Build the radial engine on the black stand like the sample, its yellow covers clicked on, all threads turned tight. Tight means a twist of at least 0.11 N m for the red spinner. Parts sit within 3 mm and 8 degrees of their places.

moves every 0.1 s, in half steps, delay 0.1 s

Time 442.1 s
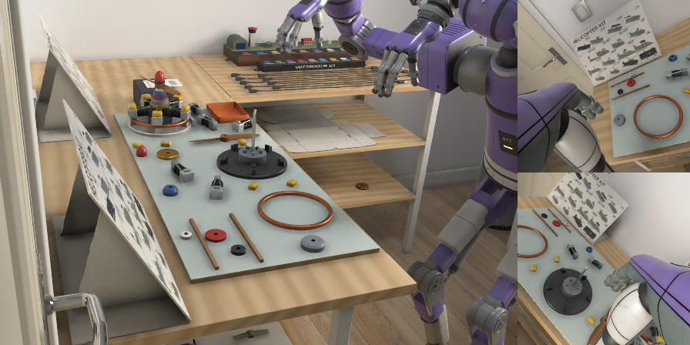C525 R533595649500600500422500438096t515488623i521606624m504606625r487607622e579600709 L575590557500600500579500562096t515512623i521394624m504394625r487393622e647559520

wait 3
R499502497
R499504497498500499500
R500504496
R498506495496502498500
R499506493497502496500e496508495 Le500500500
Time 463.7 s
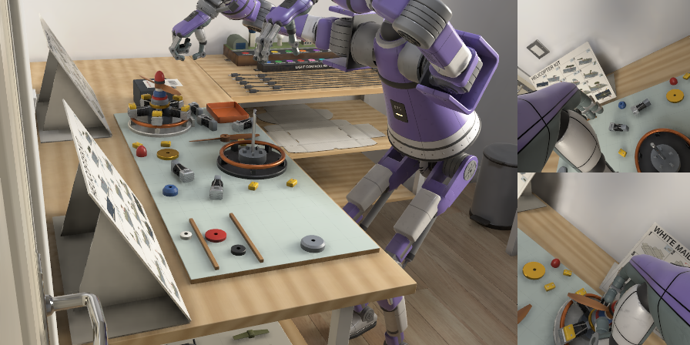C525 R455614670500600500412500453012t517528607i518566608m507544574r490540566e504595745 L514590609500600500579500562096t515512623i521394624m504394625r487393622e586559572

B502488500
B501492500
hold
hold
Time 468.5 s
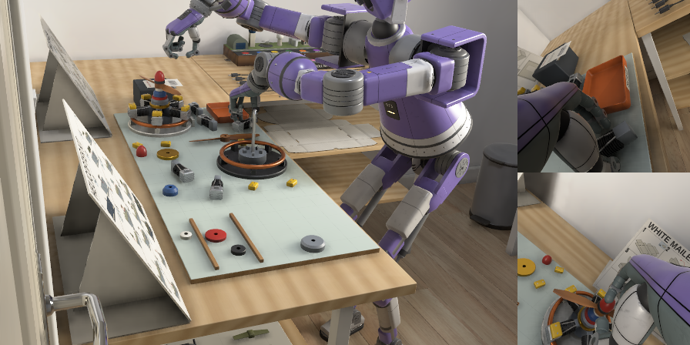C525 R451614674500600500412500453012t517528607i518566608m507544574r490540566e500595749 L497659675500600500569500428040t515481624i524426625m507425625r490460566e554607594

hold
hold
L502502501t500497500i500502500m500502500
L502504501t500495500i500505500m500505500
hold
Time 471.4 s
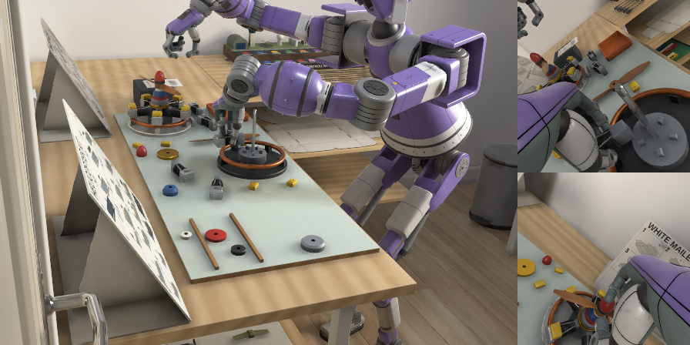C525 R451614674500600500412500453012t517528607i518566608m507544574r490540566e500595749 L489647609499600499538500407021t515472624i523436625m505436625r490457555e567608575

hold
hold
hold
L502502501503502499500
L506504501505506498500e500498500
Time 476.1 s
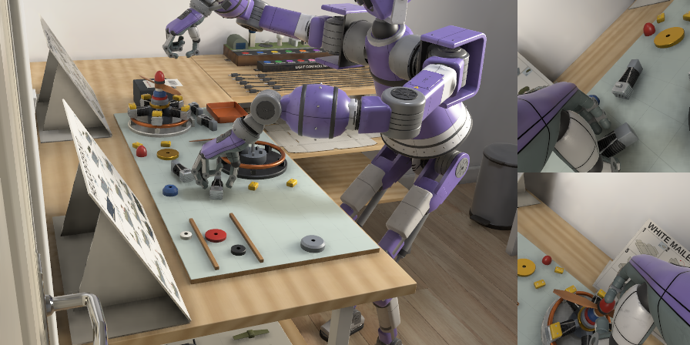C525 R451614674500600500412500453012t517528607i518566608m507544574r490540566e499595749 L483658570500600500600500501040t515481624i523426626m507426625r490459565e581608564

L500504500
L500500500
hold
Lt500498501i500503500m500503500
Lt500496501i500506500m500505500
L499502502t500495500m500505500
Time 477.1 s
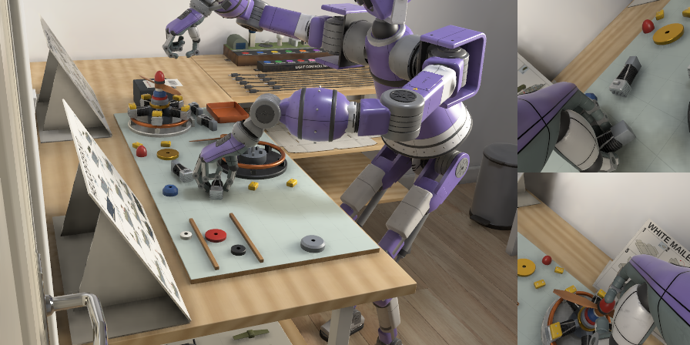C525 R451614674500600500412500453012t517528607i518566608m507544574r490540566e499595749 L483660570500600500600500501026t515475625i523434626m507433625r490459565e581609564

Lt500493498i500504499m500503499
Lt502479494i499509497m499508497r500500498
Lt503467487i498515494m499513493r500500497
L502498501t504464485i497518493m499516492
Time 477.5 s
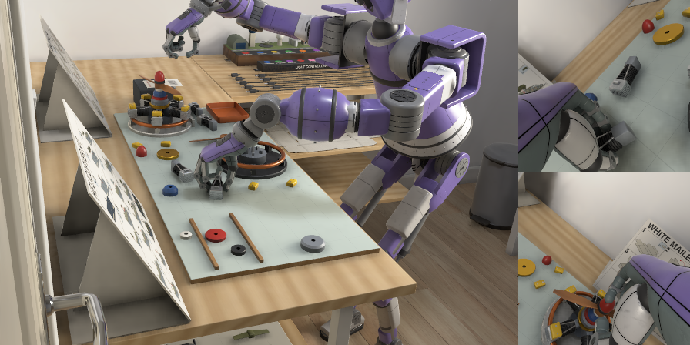C525 R451614674500600500412500453012t517528607i518566608m507544574r490540566e499595749 L483660570500600500600500501023t515473625i524436626m506436626r490459565e581609564

L502484501i497519493m499517492r500500497
L504466505m499516493r500500497
L520452529e517468486
L540446556500498500500r500499497
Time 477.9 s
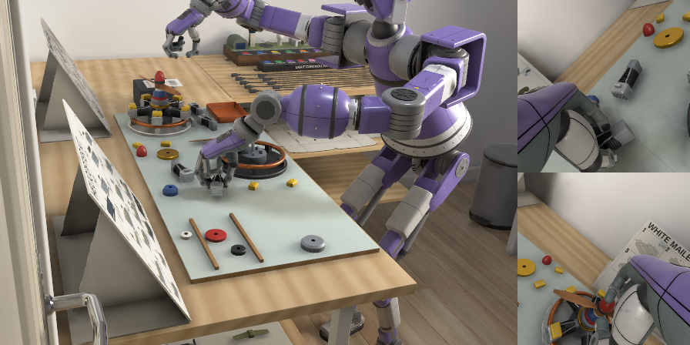C525 R451614674500600500412500453012t517528607i518566608m507544574r490540566e499595749 L483657570500600500600500501020t515471624i523437625m506436625r490459561e582607563

L558450582500496500500
L570458597
L569476595498498499500r500499498e526482487
L560496585e515488492
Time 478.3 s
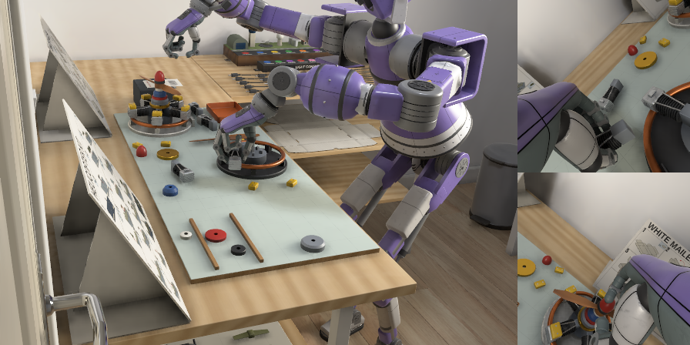C525 R451614674500600500412500453012t517528607i518566608m507544574r490540566e500595749 L494646586499600499600501503020t515471624i523436626m506436625r490458558e589601559

L542514557501498498500
L519522528
L505520507
hold
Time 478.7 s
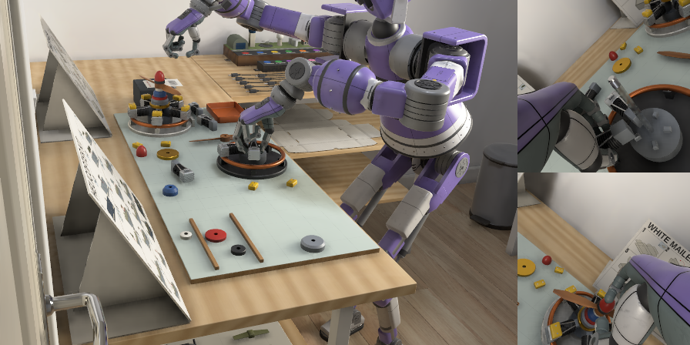C525 R451614674500600500412500453012t517528607i518566608m507544574r490540566e500595749 L504648598499600499600501504020t515471624i523436626m506436625r490458557e591601558

L500500500
hold
L500500500
L500504504500498504500
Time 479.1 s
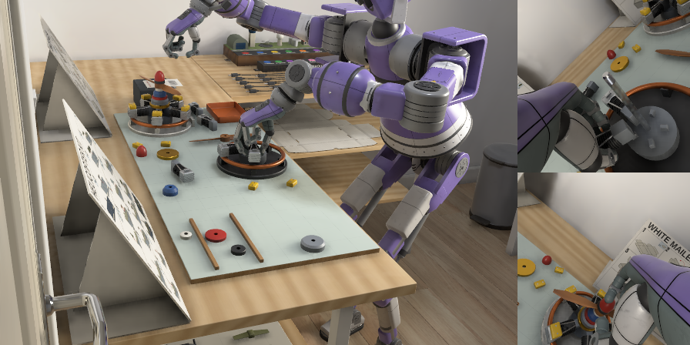C525 R451614674500600500412500453012t517528607i518566608m507544574r490540566e500595749 L504649599500600499600500504020t515471624i523436626m506436625r490458557e591601558

L501506507502498508500
L502508505502498508500
L501510503
L500512500
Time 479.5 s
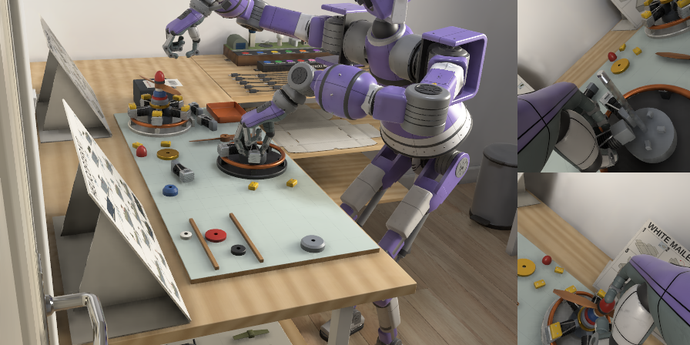C525 R451614674500600500412500453012t517528607i518566608m507544574r490540566e500595749 L504650600495600500600505506020t515471624i523436626m506436625r490458557e592603557

L500512500
L500508500
hold
hold
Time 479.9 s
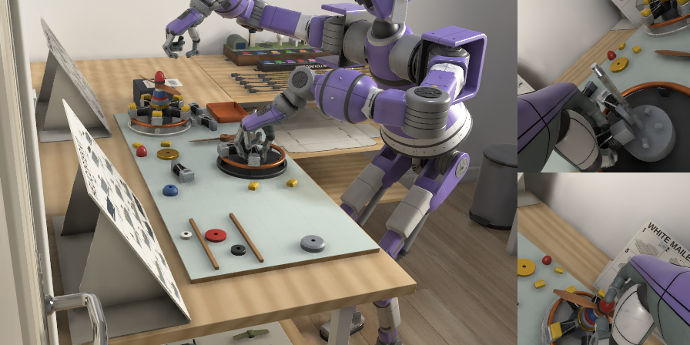C525 R451614674500600500412500453012t517528607i518566608m507544574r490540566e500595749 L504652600495600500600505506020t515471624i523437626m506436625r490458557e592604557

Lt502477493i499513496m500511496
L500500500t500495499i500503499m500503499
Lt500501500i500499500m500499500
L500500500t500501500i499498500m500499500
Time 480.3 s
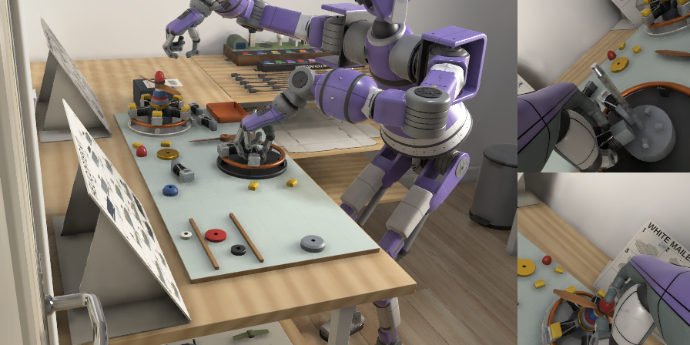C525 R451614674500600500412500453012t517528607i518566608m507544574r490540566e500595749 L504652600495600500600505506022t515473624i524436626m506435625r490458557e592604557

Lt500501500i499498500m500498500
Lt500502500i500498500m500498500
Lt500506500i500494500m500493500r500501502
L500496500t500507500i500492500m500492500r500501505
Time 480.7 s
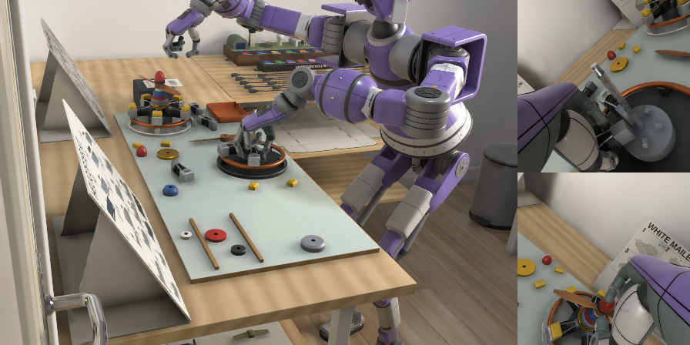C525 R451614674500600500412500453012t517528607i518566608m507544574r490540566e500595749 L504652600495600500600505506027t515475624i523433626m506433625r490458557e592604557

L500482500m500494500r500502506
L498462499i501497500r500501506
L490436497500494500500r500501504
L478418495501486498500r500500503e476448510
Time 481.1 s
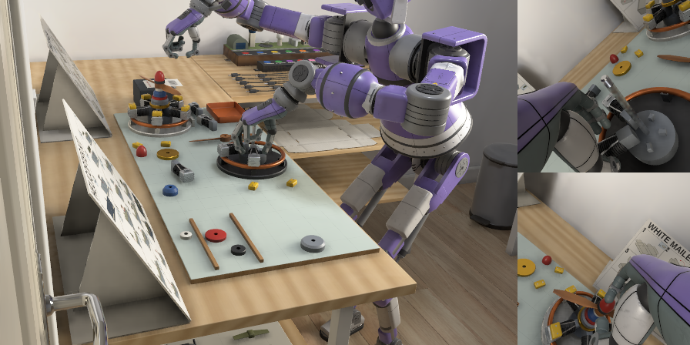C525 R451614674500600500412500453012t517528607i518566608m507544574r490540566e500595749 L503646600495600500600505506041t515481624i524426626m506426626r490460564e592603557

L453432490499478497500
L429462484499472497500t500499500
L410498481501466498500
L402526476501464498500
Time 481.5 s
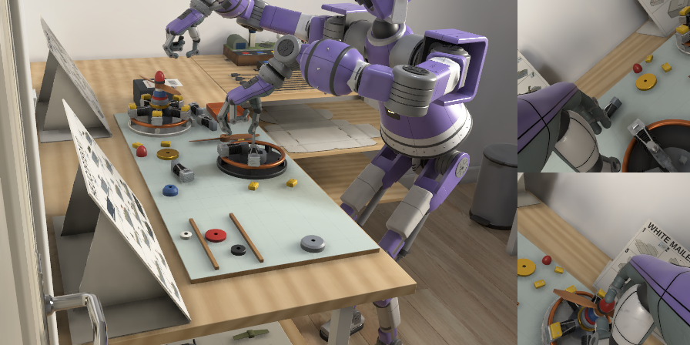C525 R451614674500600500412500453012t517528607i518566608m507544574r490540566e500595749 L492635597497600500597503523040t515481624i524426626m506426626r490460566e584594562

L400548475499462497500
L403556477499462497500e421518573
L409556478501466498500e425518580
L420548479500474500500
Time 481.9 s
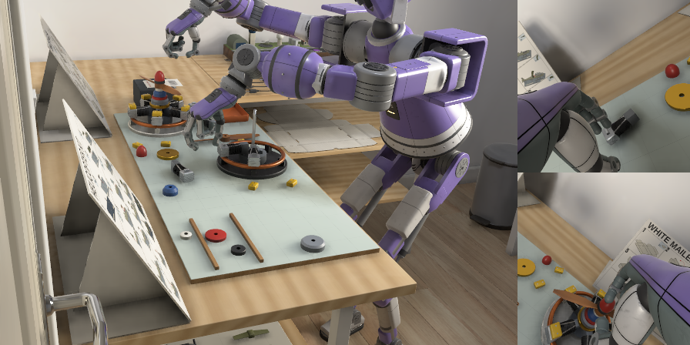C525 R451614674500600500412500453012t517528607i518566608m507544574r490540566e500595749 L472644592500600500587500548040t515480624i524426626m506426626r490460566e566597576

L438538484499482502500
L460522490497490501500
L481510494
hold
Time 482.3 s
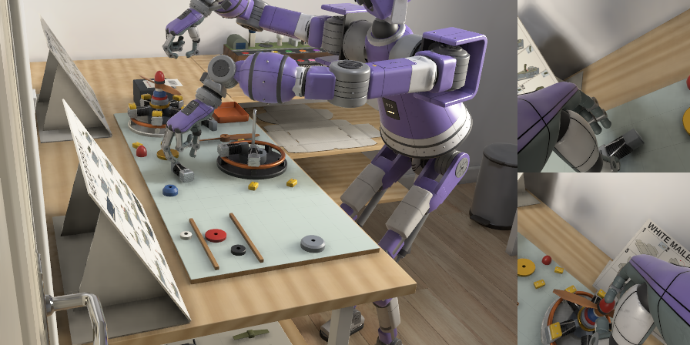C525 R451614674500600500412500453012t517528607i518566608m507544574r490540566e499595749 L460650590501600500581499558040t515480624i524426626m506426626r490460566e555601590

L498502499
hold
hold
L498520499
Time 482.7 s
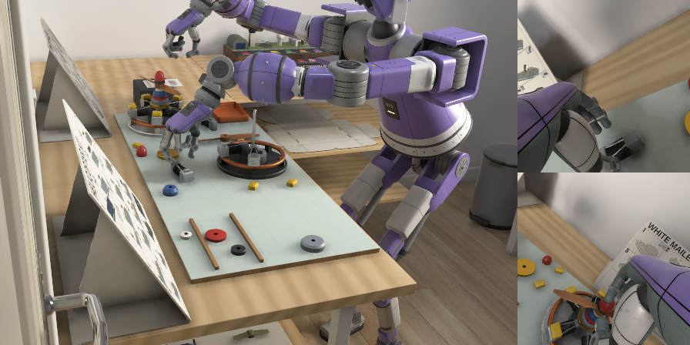C525 R451614674500600500412500453012t517528607i518566608m507544574r490540566e500595749 L460650589500600500581500558040t515480624i524426626m506426626r490460566e555601591

L496538498502502501500
L497546501
L500538500
L500524500
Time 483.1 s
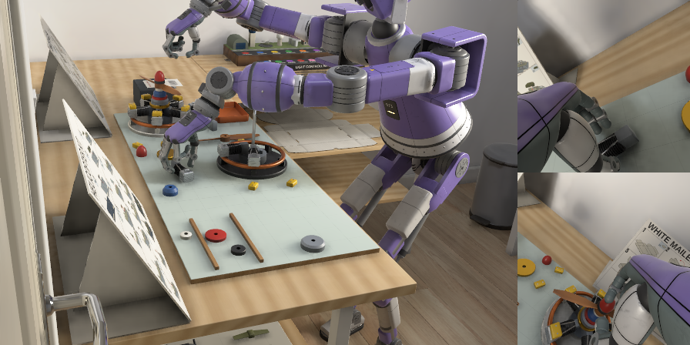C525 R451614674500600500412500453012t517528607i518566608m507544574r490540566e500595749 L459658589500600501582500557040t515480624i524426626m506426626r490460566e555604592

hold
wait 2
L502502501t500495500i500506500m500505500
hold
Lt500495500i500507500m500505500
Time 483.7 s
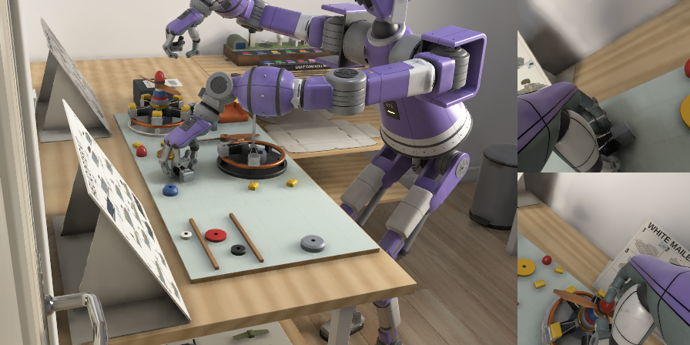C525 R451614674500600500412500453012t517528607i518566608m507544574r490540566e500595749 L459660589500600501582500557038t515480624i524427626m506426626r490460566e555606592

Lt500495500i500507500m500506500
Lt500496500i500507500m500505500
Lt500496500i500507500m500506500
Lt500501500i499501499m500506500
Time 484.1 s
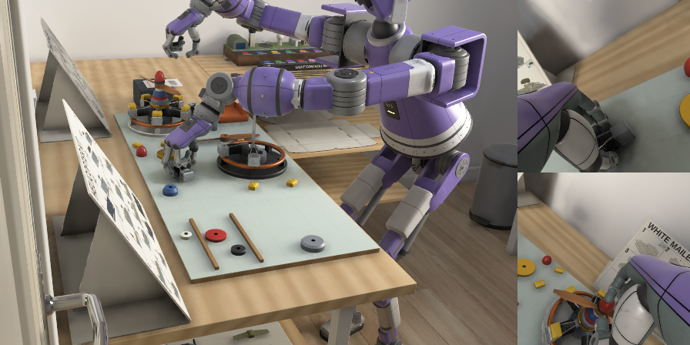C525 R451614674500600500412500453012t517528607i518566608m507544574r490540566e500595749 L460660589500600501582500557025t515474625i524435626m506434626r490460566e555606592

Lt501492498i499506498m500503498
Lt502478493i498511496m500508496r500500498
L500498500t504465486i497517494m499512493r500500497
L501486498t504464485i497518493m499515493
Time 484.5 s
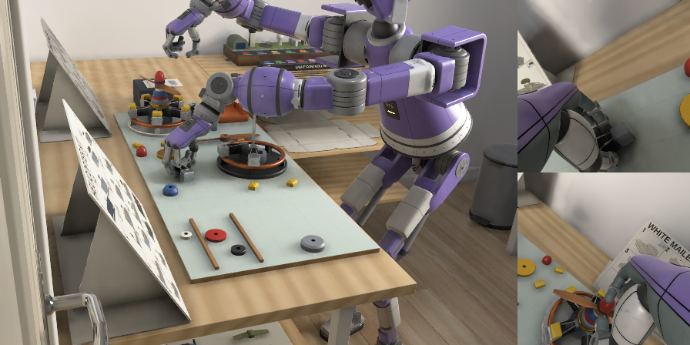C525 R451614674500600500412500453012t517528607i518566608m507544574r490540566e500595749 L460660589500600501582500557022t515474624i524437626m506436625r490460565e555606592

L506470497i497519493r500500497
L529456489500494500500r500500497
L555450482500488500500t505466486e540466435
L580440482500480500500r500499497
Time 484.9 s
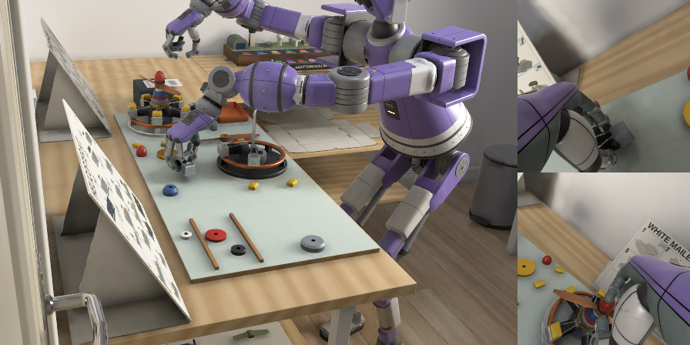C525 R451614674500600500412500453012t517528607i518566608m507544574r490540566e500595749 L462655589500600500581500559020t514472624i524437626m506436625r490460561e557604588

L595434493500474500500
L600434504501470498500
L600438513501468498500r500499497e545460459
L598442524501468498500e537462470
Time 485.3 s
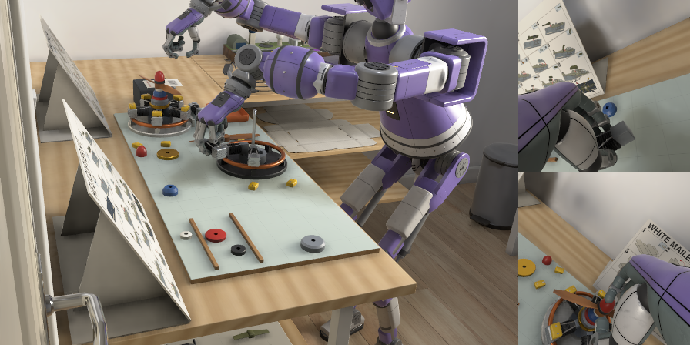C525 R451614674500600500412500453012t517528607i518566608m507544574r490540566e499595749 L480641587499600500570501572020t514472624i524437626m506436625r490459559e568596574

L597450535501466498500e526464482
L597462548501466498500e515462492
L593478560499468497500e509446505
L580512566500470496500e495442518
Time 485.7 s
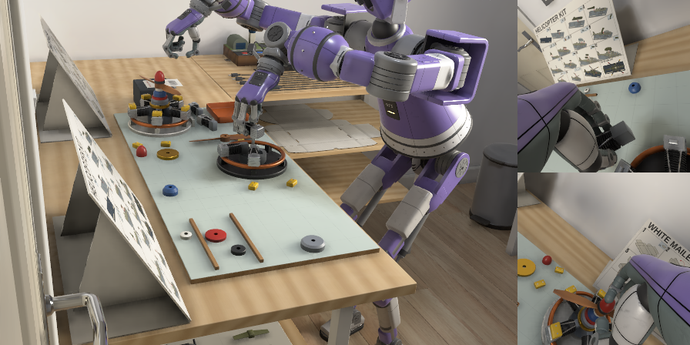C525 R451614674500600500412500453012t517528607i518566608m507544574r490540566e500595749 L501631594498600500550501586020t514472624i524437626m506436625r490458556e575588569

L567542569502472496500e481450531
L545570556501476498500e474462536
L526582537501480498500e466488536
L510568519501486498500e475508521
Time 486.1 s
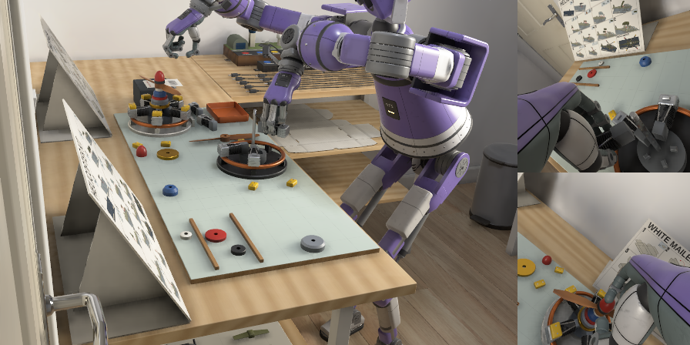C525 R451614674500600500412500453012t517528607i518566608m507544574r490540566e500595749 L515638606498600500533501595020t514472624i524437626m506436625r490458556e572578574

L503546506
L502522501501498498500
hold
hold
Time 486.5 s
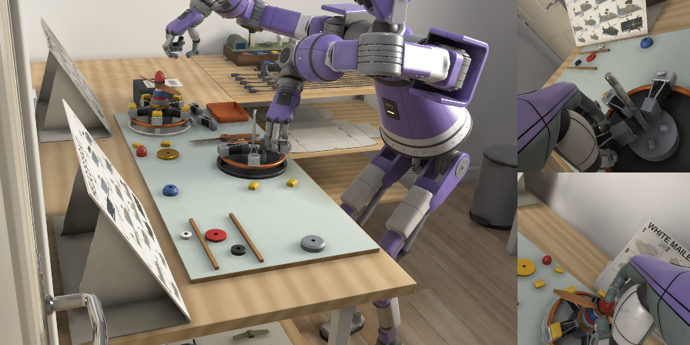C525 R451614674500600500412500453012t517528607i518566608m507544574r490540566e499595749 L517649609499600500526500596020t514472624i524437626m506436625r490458556e568580577

hold
L497502501500498500500
L495504502497496501500
L492506502495494502500
L495508502496496503500
